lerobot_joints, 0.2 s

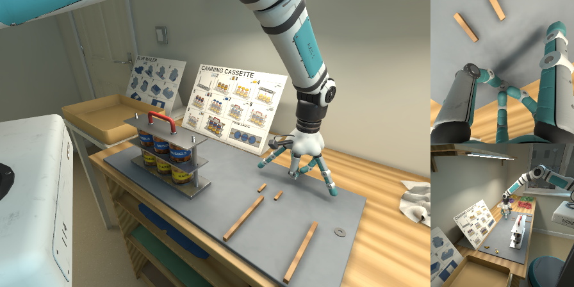R joints -8 61 73 0 46 -15, 701 95 853, 0 0 -100, 92 40 0, 17, tips 0 -17 132, 104 -34 137, 10 13 132, -10 14 133, -106 -34 135. Torso joints 753. Base. Camera 227 -247 1252, 43 76 -48, 87 -49 -1
{"j1.pos": -8.3, "j2.pos": 60.6, "j3.pos": 73.4, "j4.pos": 0.4, "j5.pos": 45.7, "j6.pos": -15.4, "grip.pos": 11, "thumb_x.pos": 0.0, "thumb_y.pos": -17.1, "thumb_z.pos": 132.4, "index_x.pos": 104.3, "index_y.pos": -34.0, "index_z.pos": 136.7, "middle_x.pos": 9.8, "middle_y.pos": 13.3, "middle_z.pos": 132.4, "ring_x.pos": -9.6, "ring_y.pos": 13.5, "ring_z.pos": 132.5, "little_x.pos": -105.9, "little_y.pos": -34.5, "little_z.pos": 135.3, "t1.pos": 753.2, "forward.pos": 0.0, "left.pos": 0.0, "turn_left.pos": 0.0}

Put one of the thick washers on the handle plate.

{"j1.pos": -10.0, "j2.pos": 52.1, "j3.pos": 83.2, "j4.pos": 0.4, "j5.pos": 44.5, "j6.pos": -15.6, "grip.pos": 2, "thumb_x.pos": 0.0, "thumb_y.pos": -14.2, "thumb_z.pos": 130.2, "index_x.pos": 102.3, "index_y.pos": -33.0, "index_z.pos": 137.7, "middle_x.pos": 8.0, "middle_y.pos": 10.8, "middle_z.pos": 130.8, "ring_x.pos": -7.7, "ring_y.pos": 10.8, "ring_z.pos": 130.5, "little_x.pos": -101.4, "little_y.pos": -32.9, "little_z.pos": 139.0, "t1.pos": 753.3, "forward.pos": -0.1, "left.pos": 0.1, "turn_left.pos": 0.0}
